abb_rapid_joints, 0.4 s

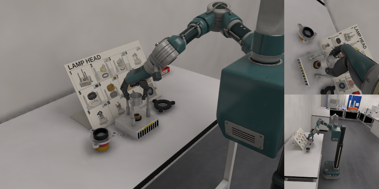R joints 108 27 -105 121 57 -65 65, 485 56 152, 17 -12 -98, 80 59 6, 45, tips 15 15 124, 24 75 125, 6 75 125, -10 43 56, -22 42 51. Torso joints 641. Base. Camera -158 661 643, 62 -62 -48, -72 -69 -4
MoveAbsJ [107.9,27.4,-105.0,121.3,57.1,-65.3,65.4], vmax, fine, tool0;
g_MoveTo 44.8;
Set_thumb [15.0,15.4,124.5];
Set_index [23.7,75.1,125.5];
Set_middle [6.4,75.3,125.1];
Set_ring [-9.8,42.8,55.9];
Set_little [-22.2,42.1,50.7];
Set_torso [640.7];
Set_base [0.0,0.0,0.0];

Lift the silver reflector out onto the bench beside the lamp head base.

MoveAbsJ [114.6,26.4,-99.4,120.2,68.2,-68.5,62.0], vmax, fine, tool0;
g_MoveTo 30.2;
Set_thumb [15.4,30.7,122.4];
Set_index [22.6,66.9,124.3];
Set_middle [6.2,67.1,123.1];
Set_ring [-9.9,43.0,55.9];
Set_little [-21.5,41.3,51.2];
Set_torso [641.7];
Set_base [0.2,0.0,0.0];
